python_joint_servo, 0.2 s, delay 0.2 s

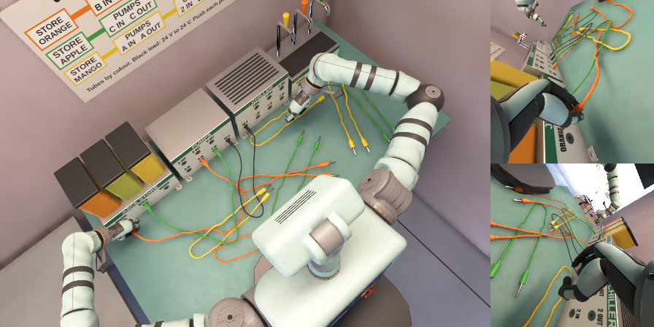R joints 43 86 -28 107 144 -83 -42, 445 -303 147, 12 1 -99, 1 100 1, 13, tips 15 22 91, 14 57 92, 5 37 62. L joints 80 84 -86 84 159 -66 -73, 519 348 82, 12 -1 -99, -7 100 -2, 9, tips 13 -29 104, 17 -51 105, 3 -50 105. Torso joints 213. Base. Camera 54 115 1104, 36 -17 -92, -64 -76 -10
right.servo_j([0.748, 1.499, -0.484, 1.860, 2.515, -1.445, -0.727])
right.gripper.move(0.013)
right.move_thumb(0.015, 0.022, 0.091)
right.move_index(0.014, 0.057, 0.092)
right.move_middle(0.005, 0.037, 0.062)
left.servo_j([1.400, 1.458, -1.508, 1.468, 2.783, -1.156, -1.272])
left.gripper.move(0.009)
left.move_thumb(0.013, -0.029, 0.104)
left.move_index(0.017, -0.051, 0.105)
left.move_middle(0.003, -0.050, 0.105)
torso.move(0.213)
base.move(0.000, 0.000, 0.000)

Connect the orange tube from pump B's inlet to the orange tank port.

right.servo_j([0.748, 1.502, -0.482, 1.862, 2.518, -1.445, -0.727])
right.move_thumb(0.014, 0.022, 0.091)
right.move_index(0.014, 0.058, 0.092)
left.servo_j([1.227, 1.366, -1.314, 1.334, 2.739, -1.285, -1.313])
left.gripper.move(0.000)
left.move_thumb(0.013, -0.046, 0.098)
left.move_index(0.017, -0.039, 0.100)
left.move_middle(0.004, -0.044, 0.102)
